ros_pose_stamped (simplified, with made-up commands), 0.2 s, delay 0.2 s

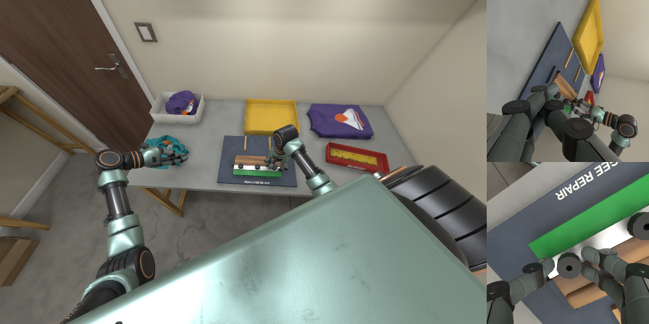R 419 -345 858, 0 0 -100, 83 56 0, 29, tips 0 -23 145, 12 23 147, -12 23 146. L 573 36 1008, 18 -85 -50, 10 -49 87, 0, tips 0 -26 140, 12 -19 155, -12 -18 155. Base. Camera 116 -30 1554, 48 -22 -85, -42 -91 0
right_pose: {position: {x: 0.4186, y: -0.3445, z: 0.8579}, orientation: {x: 0.467, y: 0.884, z: 0.000, w: 0.000}}
right_gripper: {position: 0.0290}
right_thumb: {thumb_x: 0.0000, thumb_y: -0.0234, thumb_z: 0.1455}
right_index: {index_x: 0.0115, index_y: 0.0226, index_z: 0.1467}
right_middle: {middle_x: -0.0115, middle_y: 0.0226, middle_z: 0.1465}
left_pose: {position: {x: 0.5726, y: 0.0360, z: 1.0078}, orientation: {x: 0.861, y: 0.090, z: 0.052, w: 0.498}}
left_gripper: {position: 0.0000}
left_thumb: {thumb_x: 0.0000, thumb_y: -0.0262, thumb_z: 0.1402}
left_index: {index_x: 0.0115, index_y: -0.0190, index_z: 0.1549}
left_middle: {middle_x: -0.0115, middle_y: -0.0183, middle_z: 0.1552}
base: {forward: 0.0000, left: 0.0000, turn_left: 0.000}

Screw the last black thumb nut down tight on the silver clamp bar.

right_pose: {position: {x: 0.4199, y: -0.3458, z: 0.8587}, orientation: {x: 0.020, y: 1.000, z: 0.001, w: -0.001}}
right_gripper: {position: 0.0295}
right_thumb: {thumb_x: 0.0000, thumb_y: -0.0237, thumb_z: 0.1456}
right_index: {index_x: 0.0115, index_y: 0.0230, index_z: 0.1468}
right_middle: {middle_x: -0.0115, middle_y: 0.0224, middle_z: 0.1467}
left_pose: {position: {x: 0.5725, y: 0.0359, z: 1.0078}, orientation: {x: 0.861, y: 0.090, z: 0.052, w: 0.498}}
left_thumb: {thumb_x: 0.0000, thumb_y: -0.0325, thumb_z: 0.1351}
left_index: {index_x: 0.0115, index_y: -0.0140, index_z: 0.1549}
left_middle: {middle_x: -0.0115, middle_y: -0.0141, middle_z: 0.1531}
base: {forward: 0.0000, left: 0.0001, turn_left: 0.000}
